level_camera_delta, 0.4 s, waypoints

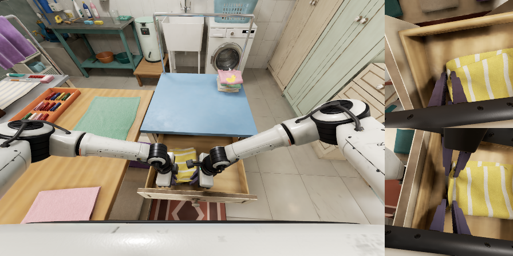R 2 644 178, -35 94 -3, 4 5 100, 15. L -89 645 178, 10 99 -5, 5 5 100, 13. Base. Head 0 52. Camera 1340, 0 79 61, 100 0 0

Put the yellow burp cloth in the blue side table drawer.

R500498495498500499505 L500500494499500500506 B501500500
